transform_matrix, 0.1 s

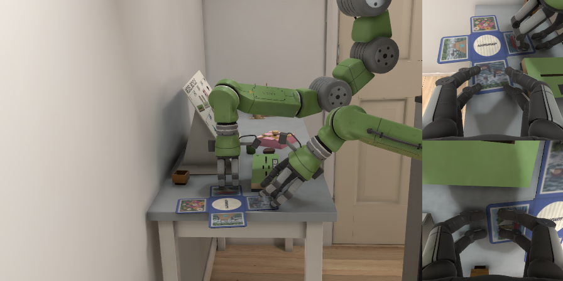R 494 -201 -1, 4 9 -99, 37 92 10, 20, tips 18 -18 130, 18 18 131, -18 18 131, -18 -18 130. L 439 -58 28, 63 -34 -70, -48 -88 0, 42, tips 18 29 147, 18 -29 147, -18 -28 146, -18 29 146. Base. Camera 880 860 457, -29 -92 -27, -95 32 -5
right matrix: -0.929 0.368 0.038 0.494 0.370 0.925 0.092 -0.201 -0.002 0.100 -0.995 -0.001; gripper: 0.020; thumb: 0.018 -0.018 0.130; index: 0.018 0.018 0.131; middle: -0.018 0.018 0.131; ring: -0.018 -0.018 0.130
left matrix: 0.616 -0.476 0.628 0.439 -0.333 -0.879 -0.340 -0.058 0.714 0.000 -0.700 0.028; gripper: 0.042; thumb: 0.018 0.029 0.147; index: 0.018 -0.029 0.147; middle: -0.018 -0.028 0.146; ring: -0.018 0.029 0.146
base: 0.000 0.000 0.000

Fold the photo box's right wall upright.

right matrix: -0.929 0.368 0.037 0.496 0.370 0.924 0.094 -0.195 0.000 0.101 -0.995 -0.003; gripper: 0.021; thumb: 0.018 -0.018 0.131; ring: -0.018 -0.018 0.131
left matrix: 0.616 -0.476 0.628 0.440 -0.332 -0.879 -0.341 -0.058 0.715 0.001 -0.700 0.028; middle: -0.018 -0.029 0.146
